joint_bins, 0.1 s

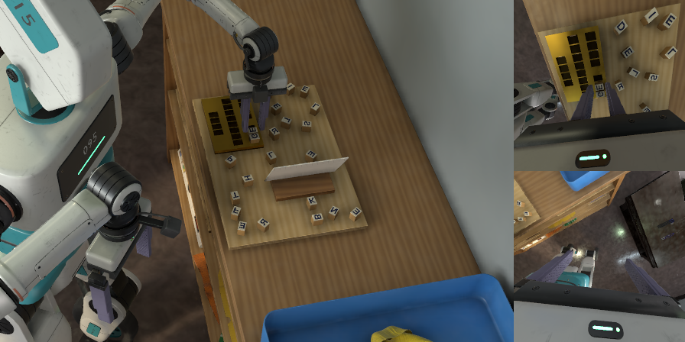R joints 137 50 -100 120 -51 98 -111, 316 -197 310, 0 0 -100, 0 -100 0, 128. L joints 115 97 -122 122 -96 86 150, 313 436 58, 0 0 -100, 84 55 0, 29. Torso joints 395. Base. Camera 706 -800 1507, -18 60 -78, 93 37 7

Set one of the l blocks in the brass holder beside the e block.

128 128 128 128 128 128 128 255 126 122 130 126 131 126 109 58 128 128 128 128
